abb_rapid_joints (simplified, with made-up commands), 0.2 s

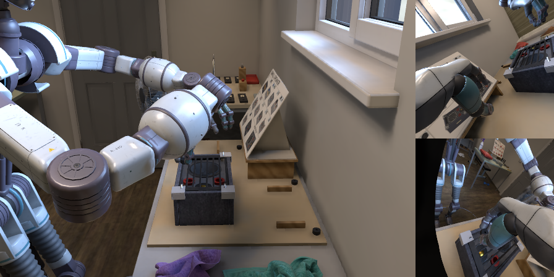R joints 77 39 -64 102 109 -92 -70, 557 -73 1090, 1 0 -100, -67 74 -1, 15, tips 22 41 153, 33 75 154, 9 77 155. L joints 58 74 -62 99 134 -27 -65, 680 355 1033, 32 -35 -88, -58 67 -47, 58, tips 22 -18 153, 34 -97 155, 9 -97 155. Torso joints 551. Base. Camera 657 -1185 1588, -2 93 -37, 100 1 -3
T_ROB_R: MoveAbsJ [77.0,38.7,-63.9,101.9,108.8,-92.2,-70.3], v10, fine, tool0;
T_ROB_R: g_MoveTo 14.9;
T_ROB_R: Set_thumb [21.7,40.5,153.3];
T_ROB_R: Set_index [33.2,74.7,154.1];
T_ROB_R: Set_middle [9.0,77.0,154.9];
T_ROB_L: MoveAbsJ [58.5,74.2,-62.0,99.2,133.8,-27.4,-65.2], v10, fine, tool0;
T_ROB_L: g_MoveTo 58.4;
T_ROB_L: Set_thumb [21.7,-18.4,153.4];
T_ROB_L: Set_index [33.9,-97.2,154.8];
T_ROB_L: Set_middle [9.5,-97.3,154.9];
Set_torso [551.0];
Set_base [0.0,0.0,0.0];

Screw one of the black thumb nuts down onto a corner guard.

T_ROB_R: MoveAbsJ [74.1,39.1,-65.5,101.9,107.2,-91.7,-74.5], v300, fine, tool0;
T_ROB_R: g_MoveTo 0.0;
T_ROB_R: Set_thumb [22.7,52.4,150.2];
T_ROB_R: Set_index [32.5,70.1,153.4];
T_ROB_R: Set_middle [8.7,70.3,152.5];
T_ROB_L: MoveAbsJ [58.5,74.2,-62.0,99.1,133.8,-27.4,-65.2], v10, fine, tool0;
T_ROB_L: g_MoveTo 58.3;
T_ROB_L: Set_thumb [21.3,-18.0,153.4];
T_ROB_L: Set_index [34.0,-97.3,154.8];
Set_base [-0.1,0.0,0.0];
